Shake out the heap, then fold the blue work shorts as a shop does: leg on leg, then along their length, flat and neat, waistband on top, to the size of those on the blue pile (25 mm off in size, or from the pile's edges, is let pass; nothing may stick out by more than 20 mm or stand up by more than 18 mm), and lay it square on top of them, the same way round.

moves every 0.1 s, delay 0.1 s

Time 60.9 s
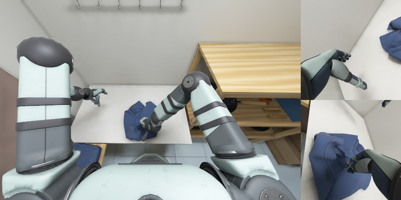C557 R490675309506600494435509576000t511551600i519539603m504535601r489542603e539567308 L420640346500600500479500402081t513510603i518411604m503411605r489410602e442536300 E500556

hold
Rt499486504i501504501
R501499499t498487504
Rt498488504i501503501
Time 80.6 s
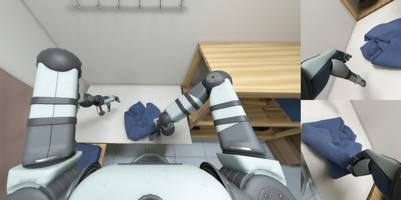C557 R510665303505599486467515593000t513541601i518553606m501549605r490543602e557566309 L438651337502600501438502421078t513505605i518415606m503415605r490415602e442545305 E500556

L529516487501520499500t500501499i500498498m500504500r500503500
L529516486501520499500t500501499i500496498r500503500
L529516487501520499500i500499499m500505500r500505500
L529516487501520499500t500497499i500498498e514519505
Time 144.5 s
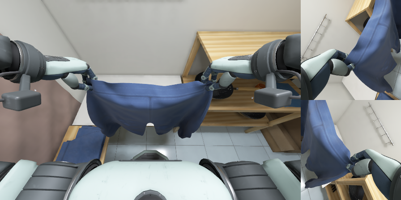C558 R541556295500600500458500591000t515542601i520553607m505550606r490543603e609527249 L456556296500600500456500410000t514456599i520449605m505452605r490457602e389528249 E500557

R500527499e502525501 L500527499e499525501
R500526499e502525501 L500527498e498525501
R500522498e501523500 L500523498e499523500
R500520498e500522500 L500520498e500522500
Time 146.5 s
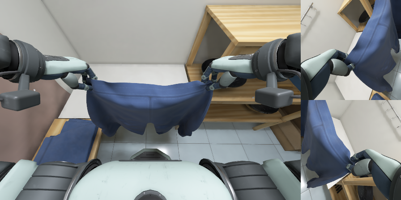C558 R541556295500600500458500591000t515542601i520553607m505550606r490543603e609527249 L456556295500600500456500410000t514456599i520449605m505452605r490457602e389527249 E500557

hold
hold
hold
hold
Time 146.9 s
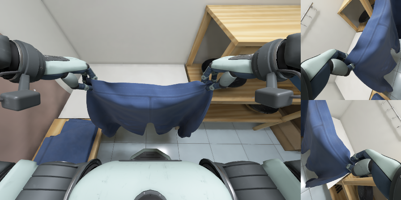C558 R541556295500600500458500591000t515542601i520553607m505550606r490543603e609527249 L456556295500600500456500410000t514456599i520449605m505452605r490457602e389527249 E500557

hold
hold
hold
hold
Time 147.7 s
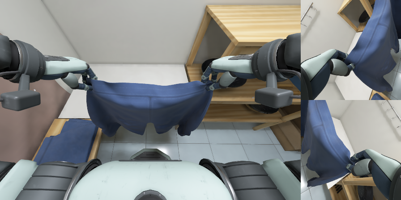C558 R541556295500600500458500591000t515542601i520553607m505550606r490543603e609527249 L456556295500600500456500410000t514456599i520449605m505452605r490457602e389527249 E500557

hold
hold
hold
hold
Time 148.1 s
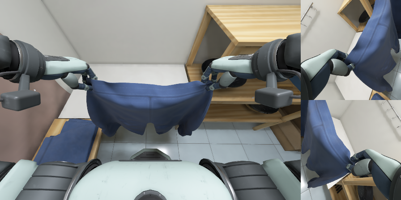C558 R541556295500600500458500591000t515542601i520553607m505550606r490543603e609527249 L456556295500600500456500410000t514456599i520449605m505452605r490457602e389527249 E500557

hold
hold
hold
hold
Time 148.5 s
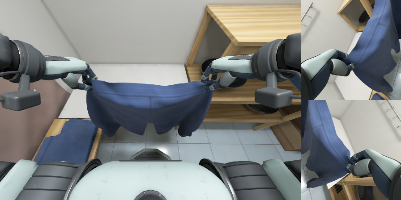C558 R541556295500600500458500591000t515542601i520553607m505550606r490543603e609527249 L456556295500600500456500410000t514456599i520449605m505452605r490457602e389527249 E500557

hold
hold
hold
hold
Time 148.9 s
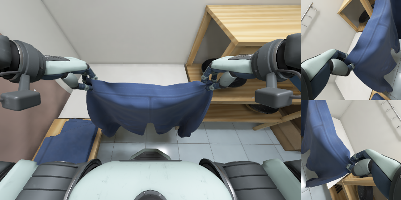C558 R541556295500600500458500591000t515542601i520553607m505550606r490543603e609527249 L456556295500600500456500410000t514456599i520449605m505452605r490457602e389527249 E500557

hold
hold
hold
hold
hold
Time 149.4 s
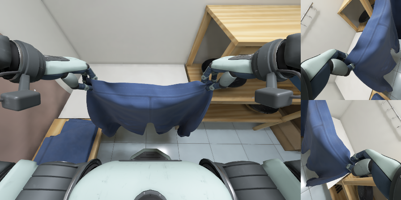C558 R541556295500600500458500591000t515542601i520553607m505550606r490543603e609527249 L456556295500600500456500410000t514456599i520449605m505452605r490457602e389527249 E500557

hold
hold
hold
hold
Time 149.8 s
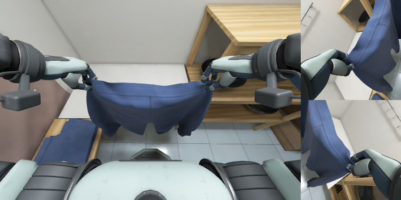C558 R541556295500600500458500591000t515542601i520553607m505550606r490543603e609527249 L456556295500600500456500410000t514456599i520449605m505452605r490457602e389527249 E500557

hold
hold
hold
R501511504499501499500 L499511505499499501500
R501522510498501499500 L499522511498499501500
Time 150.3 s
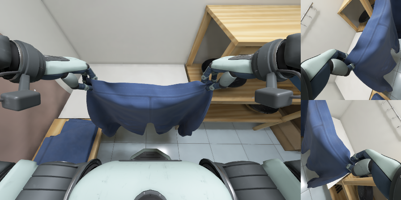C558 R541558295501600499458501591000t515542601i520553607m505550606r490543603e609527250 L456558296500600500456499410000t514456599i520449605m505452605r490457602e389528250 E500557

R501528514497501499500 L499528514497499501500
R501528514497502499500 L500528514497498501500
R500528513497502498500 L500528513497498502500
R500528512497502498500 L500528511497498502500
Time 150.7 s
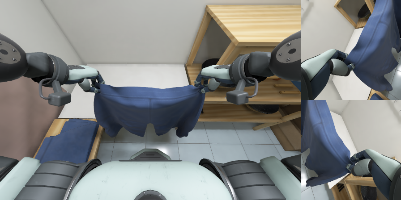C558 R542570301502600495460506592000t515542601i520553607m505550606r490543603e609529255 L456570302498600495458494409000t514456599i520449605m505452605r490457602e389530255 E500557

R500528512497502499500 L500527512497499501500
R500528512497502499500 L500527512497499501500
R500528509497502499500 L500528510497498502500
R500529506497502499500 L500529506497498502500
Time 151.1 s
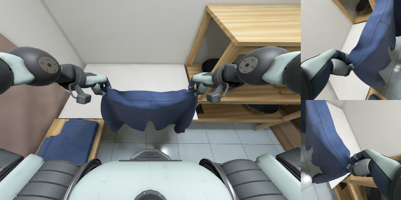C558 R542582306504599490463511592000t515542601i520553607m505550606r490543603e608531261 L456582307496599490461489409000t514456599i520449605m505452605r490457602e390531261 E500557

R501529504498502499500e498509516 L500529504497498501500
R500529503498502498500 L500529503497498501500
R500529504497502498500 L500529504497497501500
R500529504497502499500 L500529504497498501500e504509518
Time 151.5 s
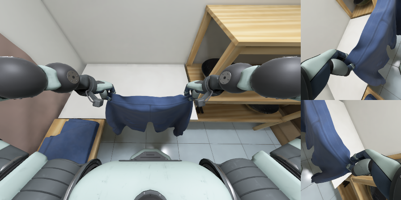C558 R542594308506599486466516593000t515542601i520553607m505550606r490543603e607534267 L456594309494599485464484408000t514456599i520449605m505452605r490457602e391534266 E500557

R501529504497503499500 L500529504497498501500
R501529504497503499500 L500528504497498501500
R500529504497502499500 L500528504497497501500
R500529504497502499500 L501528504497498501500
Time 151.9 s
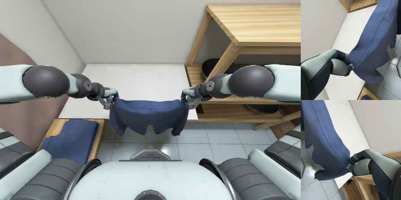C558 R542605310506598481469520593000t515542601i520553607m505550606r490543603e606536272 L456605311493598481467480408000t514456599i520449605m505452605r490457602e392536272 E500557

R500529504497502499500 L500529504497498501500
R501529504497502499500 L500529505497498501500
R501528504498503499500 L500528504498497501500
R500527504498503499500e494515517 L500526504498497501500
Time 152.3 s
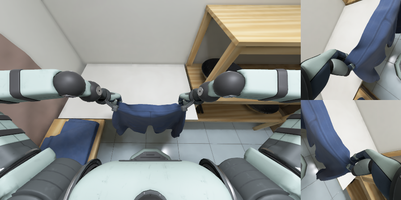C558 R542619312507597476473525593000t515542601i520553607m505550606r490543603e603541280 L456619313492597476471475408000t514456599i520449605m505452605r490457602e395541280 E500557

R500526503498503499500 L500525503498497500500
R501526503499504500500 L500525504499496500500e504515514
R501526504499504500500 L500526504499496501500e504516515
R501526504499503499500 L501526503499497501500
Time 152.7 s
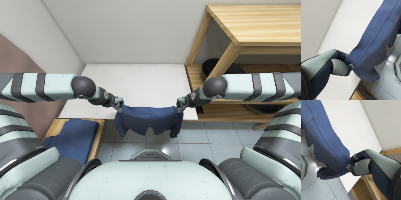C558 R542629314506596474477527594000t515542601i520553607m505550606r490543603e602546285 L456629315493596474475473407000t514456599i520449605m505452605r490457602e397545284 E500557

R501526504499503499500 L500526504498497500500
R500525504499504500500 L500525505498496500500
R500520509499504500500 L500520509499496500500
R501515514500504500500 L500514514500496500500
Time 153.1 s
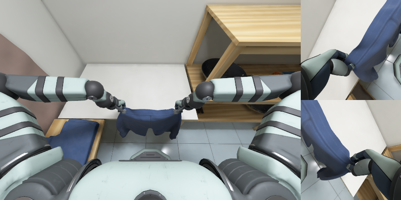C558 R542641317505596471483529594000t515542601i520553607m505550606r490543603e598553291 L457641318494595471481470407000t514456599i520449605m505452605r490457602e400552291 E500557

R501512517500504500500 L500512517501495500500
R501512517500505500500 L500512517501495500500
R500512517500505500500 L500512517500495500500
R500511517501504500500 L500511518500496500500
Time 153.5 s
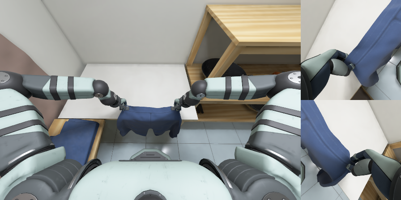C558 R542646324503595470489530595000t515542601i520553607m505550606r490543603e596556294 L457646325496595471487470405000t514456599i520449605m505452605r490457602e403555294 E500557

R500506520501503500500 L500506519
R500502521 L500502520500499500500
R501500522e495506505 L500500522
R500500522 L500500523
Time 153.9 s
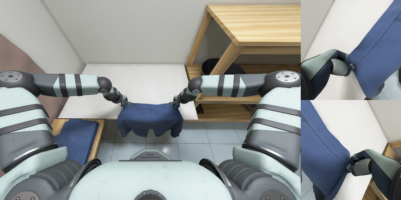C558 R542648333503596471492529595000t515542601i520553607m505550606r490543603e593558296 L456648334497595470490470405000t514456599i520449605m505452605r490457602e406557297 E500557

R500500523 L501500522e507506506
R500500522 L500500522
R500500522 L500500522
R500500522 L501499522t504475482
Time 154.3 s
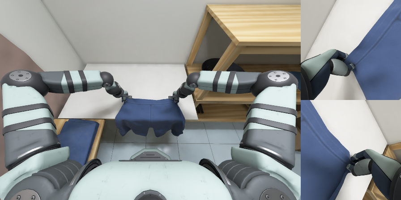C558 R542648342502596471492529595000t515542601i520553607m505550606r490543603e590559299 L457649343497595470489470405000t514456599i520449605m505452605r490457602e410558299 E500557

R501500522 L500500522
R501500522 L500500522
R501500522 L500500522
R500500522 L500500522
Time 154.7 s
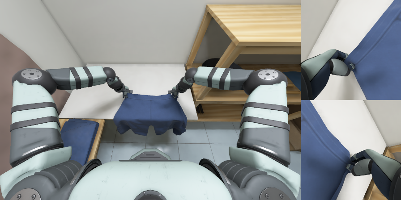C558 R542649350502596471492530595000t515542601i520553607m505550606r490543603e587560300 L457649351497595470489470405000t514456599i520449605m505452605r490457602e413559301 E500557

R500500522 L500500522
R500499522 L500500522
R500500522 L500500522
R500500522 L500500522
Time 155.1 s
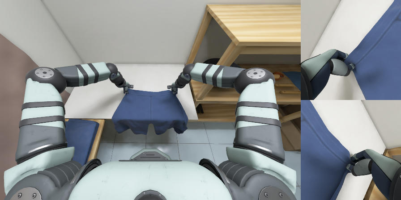C558 R542649361502596470492530595000t515542601i520553607m505550606r490543603e580562304 L457649362497595470489470405000t514456599i520449605m505452605r490457602e420561305 E500557

R500500522 L500500522
R500499520 L501500521
R500499513 L501500512
L500499504501500500500
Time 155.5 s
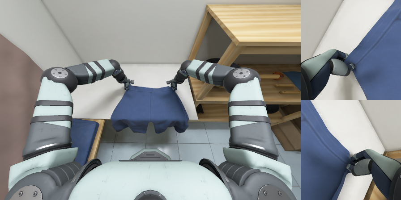C558 R542649369502596471492530595000t515542601i520553607m505550606r490543603e573564306 L457650370496595470489470405000t514456599i520449605m505452605r490457602e426563307 E500557

hold
hold
hold
hold
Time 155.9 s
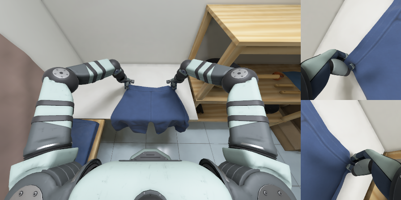C558 R542649369502596471492529595000t515542601i520553607m505550606r490543603e573564306 L457649370497596471489471405000t514456599i520449605m505452605r490457602e426563307 E500557

R501500500
R501500500 L499500500
hold
hold
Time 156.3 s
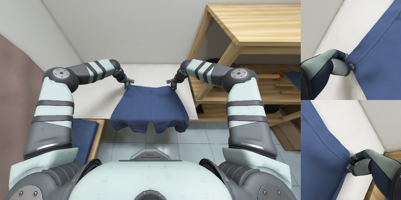C558 R542650369502596471492529595000t515542601i520553607m505550606r490543603e573564306 L457650370497596471489471405000t514456599i520449605m505452605r490457602e426563307 E500557

hold
hold
hold
hold
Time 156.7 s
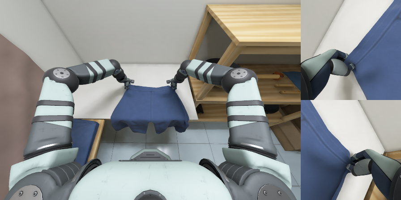C558 R542650369502596471492529595000t515542601i520553607m505550606r490543603e573564306 L457650370497596471489471405000t514456599i520449605m505452605r490457602e426563307 E500557

hold
hold
hold
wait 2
R501499499
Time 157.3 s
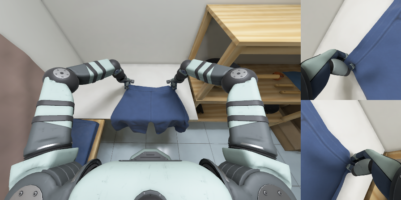C558 R542650369502596471492529595000t515542601i520553607m505550606r490543603e573564306 L457650370497596471489471405000t514456599i520449605m505452605r490457602e426563307 E500557

R502499498 L501499498 B501501500
R502499497 L502499497 B502502500
R502500496 L502499496 B503502500
R503500496 L502500495 B504503500
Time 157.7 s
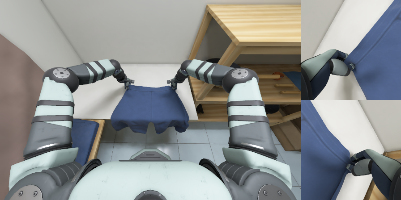C558 R543650369502596471492529595000t515542601i520553607m505550606r490543603e574564306 L457650370497596471489471405000t514456599i520449605m505452605r490457602e426563307 E500557

R504499495 L504499494 B505504500
R505499493 L504499494 B506505500
R505499492 L504499493 B506505500
R506499492 L505499492 B507506500
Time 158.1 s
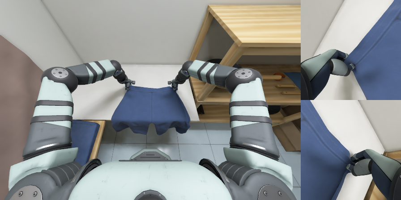C558 R545650367502596471492529595000t515542601i520553607m505550606r490543603e577563305 L459650368496596471489471405000t514456599i520449605m505452605r490457602e425562307 E500557

R507499491e509501497 L507499491 B508506500
R508499490e510502497 L507499490e499503500 B509507500
R508500490e511503496 L508499490 B510508499
R508499489e510501496 L508500489 B510508499
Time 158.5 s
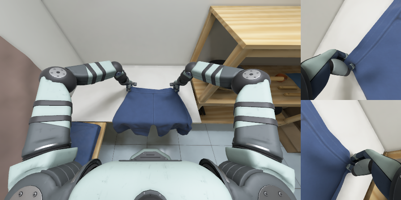C558 R547650363502596471492529595000t515542601i520553607m505550606r490543603e582563304 L462650364497596471490471405000t514456599i520449605m505452605r490457602e424562307 E500557

R508499488 L508499488 B511509500
R509499488 L509499487 B511509500
R510499487 L509498487 B512510500
R510499487 L509500487 B512510500
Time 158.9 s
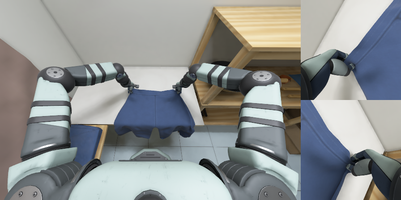C558 R550650359502596471492529595000t515542601i520553607m505550606r490543603e586562301 L465650360497596471489471405000t514456599i520449605m505452605r490457602e424562306 E500557

R511499487 L510499487 B513510500
R511499486 L510499486 B513510500
R511500486 L511499486 B514511500
R511500486 L511500485 B514511500
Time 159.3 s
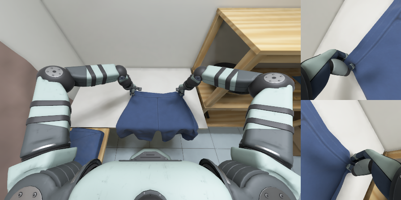C558 R555650353502596471492529595000t515542601i520553607m505550606r490543603e593561297 L470650354497596471489471405000t514456599i520449605m505452605r490457602e424561307 E500557

R510499486 L510500485 B514511499
R511499485 L510499486 B514511499
R512499485 L511499486 B514512500
R511499485 L510499485 B514512500
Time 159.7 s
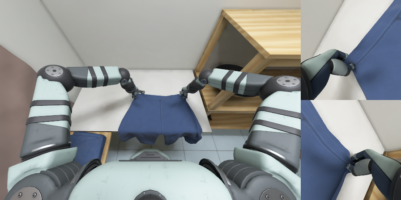C558 R560650348502596471492529595000t515542601i520553607m505550606r490543603e598560293 L474650349497596471489471405000t514456599i520449605m505452605r490457602e425560307 E500557

R510499486 L509499486 B513511500
R510499486 L509499486 B513511500
R511499486 L511499486 B513511500
R510499486 L511499486 B513510499
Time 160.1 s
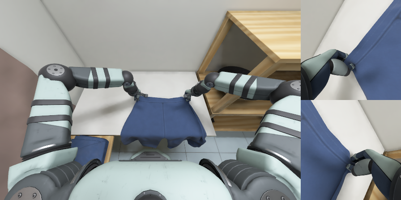C558 R564650342502596471491529595000t515542601i520553607m505550606r490543603e604560288 L479650343497596471490471405000t514456599i520449605m505452605r490457602e427559308 E500557

R509499487 L509500487e505503502 B513510499
R510499488 L508499487e504504502 B513510500
R509499488 L508499488 B512510500
R508499488 L508500489 B511509500
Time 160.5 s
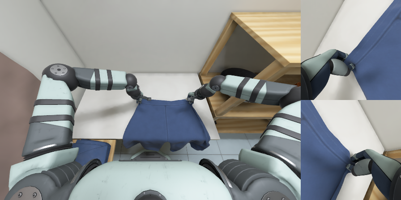C558 R569650337502596471492529595000t515542601i520553607m505550606r490543603e608560283 L483650338497596471489471405000t514456599i520449605m505452605r490457602e429560308 E500557

R508499489 L508500489 B510508500
R508499490e507505492 L507499489 B510508500
R507499491 L506499490 B509507500
R506499491 L505499491 B508507500
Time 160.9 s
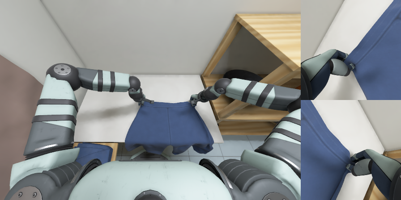C558 R572650333502596471492529595000t515542601i520553607m505550606r490543603e612562279 L486650334497596471489471405000t514456599i520449605m505452605r490457602e431560309 E500557

R505499492 L505500492 B508506500
R505499492 L505499493 B507506500
R504499494 L504499494 B506505500
R504499495 L503499495 B505504500
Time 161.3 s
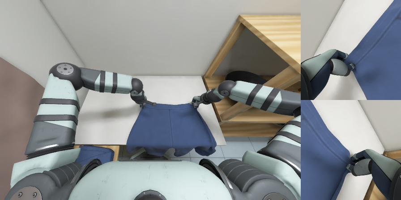C558 R574650330502596471492529595000t515542601i520553607m505550606r490543603e614562276 L489650331497596471489471405000t514456599i520449605m505452605r490457602e433560309 E500557

R503499495 L502499495 B504503500
R502499496 L501500496 B503502500
R501499497 L501500497 B502502500
hold
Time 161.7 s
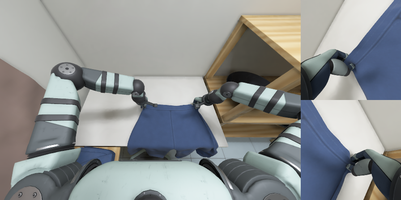C558 R576650328502596471492529595000t515542601i520553607m505550606r490543603e615562274 L490650329497596471489471405000t514456599i520449605m505452605r490457602e435560309 E500557

L499499499
hold
hold
hold
hold
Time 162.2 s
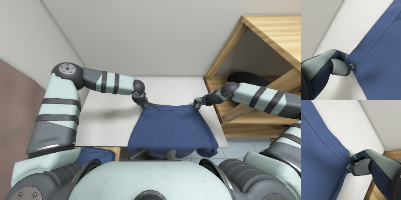C558 R576650328502596471492529595000t515542601i520553607m505550606r490543603e615562274 L490650329497596471489471405000t514456599i520449605m505452605r490457602e435560309 E500557

hold
R498499507501500500500 L498499506501499500500
R496499514502500500500 L497499513502499500500
R497498519503501500500 L497500518503499500500
R498498520503501500500 L498500519503499499500
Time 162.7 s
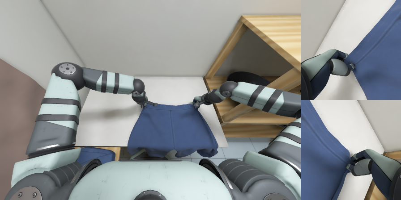C558 R575650332502596473492527596000t515542601i520553607m505550606r490543603e613562277 L489650333497596473490472404000t514456599i520449605m505452605r490457602e435560309 E500557

R500499520503501500500 L500499519503499499500
R500499519503501500500 L500499519503499500500
R500499519503501500500 L500499519503499500500
R499499520503501500500 L499499519503499500500
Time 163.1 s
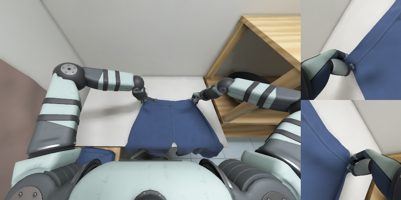C558 R575650340502597476493524597000t515542601i520553607m505550606r490543603e610562280 L490650341498597476492476403000t514456599i520449605m505452605r490457602e436560309 E500557

R499499519503501500500 L499499519504499499500
R499499519504501500500 L499500519504499499500
R499499519504501500500 L499499519
R500499519503501500500 L500499519503499500500
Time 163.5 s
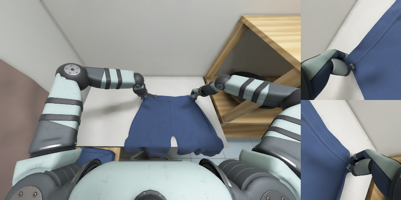C558 R575650349501598481494519598000t515542601i520553607m505550606r490543603e608562284 L490650349499598481493481402000t514456599i520449605m505452605r490457602e438561309 E500557

R500498520503501500500 L499499519503498500500
R500499518503501500500 L499499518503499500500e504506501
R499499511 L499499511502499499500
L499499504
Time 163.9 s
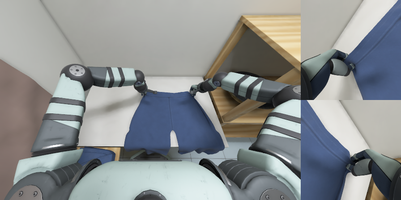C558 R575650357501599485496515599000t515542601i520553607m505550606r490543603e604563287 L490650357499599484494484401000t514456599i520449605m505452605r490457602e439563310 E500557

hold
hold
hold
hold
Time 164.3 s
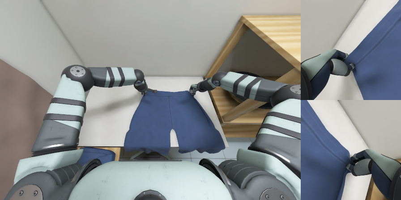C558 R575650357501599485496515599000t515542601i520553607m505550606r490543603e604563287 L490650358499599485495485401000t514456599i520449605m505452605r490457602e439563310 E500557

R499499499
R498498499
L498499499
hold
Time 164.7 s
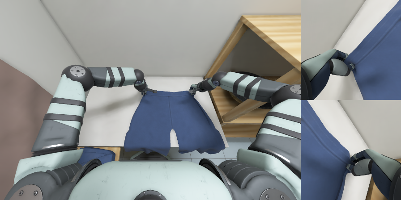C558 R575650357501599485496515599000t515542601i520553607m505550606r490543603e604563287 L490650358499599485495485401000t514456599i520449605m505452605r490457602e439563310 E500557

hold
hold
hold
hold
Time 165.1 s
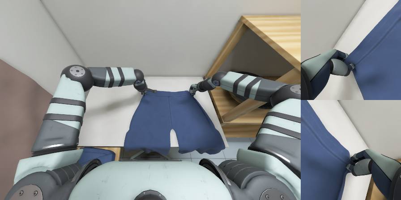C558 R575650357501599485496515599000t515542601i520553607m505550606r490543603e604563287 L489650358499599485495485401000t514456599i520449605m505452605r490457602e439563310 E500557

hold
hold
hold
hold
